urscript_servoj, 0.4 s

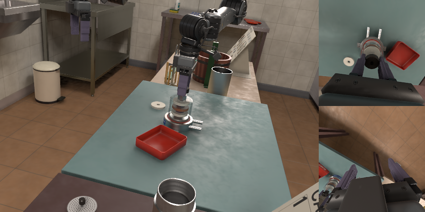R joints -8 8 -14 116 18 -107 27, 370 -212 240, 0 0 -100, -50 -87 0, 94. L joints -12 0 0 103 -18 -90 -61, 355 221 137, 0 0 -100, 98 18 0, 38. Torso joints 710. Camera 1213 516 492, -83 -36 -43, -45 89 12
servoj([-0.1335, 0.1310, -0.2388, 2.0211, 0.3099, -1.8727, 0.4792]) # right
rq_move(0) # right
servoj([-0.2155, 0.0028, -0.0066, 1.7904, -0.3162, -1.5759, -1.0650]) # left
rq_move(152) # left
set_torso([0.710])

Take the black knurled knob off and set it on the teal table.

servoj([-0.2221, 0.0241, -0.0999, 1.7973, 0.0790, -1.5769, -0.4846]) # left
rq_move(255) # left
